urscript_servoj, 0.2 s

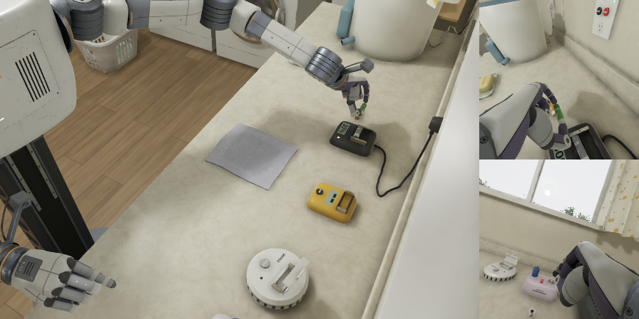R joints 13 59 -37 136 163 40 -91, 505 -151 174, 62 44 -65, 72 -1 69, 0, tips 21 44 80, 17 48 125, 6 44 75, -10 40 66, -23 38 60. L joints 68 64 -80 64 41 -61 120, 635 652 68, 47 2 -88, 6 -100 1, 28, tips 17 -18 108, 16 -77 108, 6 -45 62, -10 -42 56, -22 -41 51. Torso joints 747. Base. Camera 859 -277 803, -39 56 -73, 82 58 0
servoj([0.2253, 1.0218, -0.6456, 2.3794, 2.8516, 0.6931, -1.5962]) # right
rq_move(255) # right
set_thumb([0.021, 0.044, 0.080]) # right
set_index([0.017, 0.048, 0.125]) # right
set_middle([0.006, 0.044, 0.075]) # right
set_ring([-0.010, 0.040, 0.066]) # right
set_little([-0.023, 0.038, 0.060]) # right
servoj([1.1860, 1.1174, -1.3933, 1.1210, 0.7128, -1.0612, 2.0959]) # left
rq_move(181) # left
set_thumb([0.017, -0.018, 0.108]) # left
set_index([0.016, -0.077, 0.108]) # left
set_middle([0.006, -0.045, 0.062]) # left
set_ring([-0.010, -0.042, 0.056]) # left
set_little([-0.022, -0.041, 0.051]) # left
set_torso([0.747])
set_base([0.000, 0.000, 0.0000])

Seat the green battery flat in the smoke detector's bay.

servoj([0.2261, 1.0210, -0.6464, 2.3793, 2.8522, 0.6943, -1.5973]) # right
set_thumb([0.022, 0.044, 0.081]) # right
set_middle([0.006, 0.044, 0.074]) # right
set_ring([-0.010, 0.040, 0.067]) # right
set_little([-0.022, 0.038, 0.060]) # right
servoj([1.1889, 1.1497, -1.3672, 1.3193, 0.6599, -1.1554, 2.2064]) # left
rq_move(222) # left
set_thumb([0.017, -0.031, 0.103]) # left
set_index([0.018, -0.064, 0.103]) # left
set_ring([-0.011, -0.042, 0.056]) # left
set_little([-0.021, -0.041, 0.052]) # left
set_base([0.000, 0.000, 0.0001])
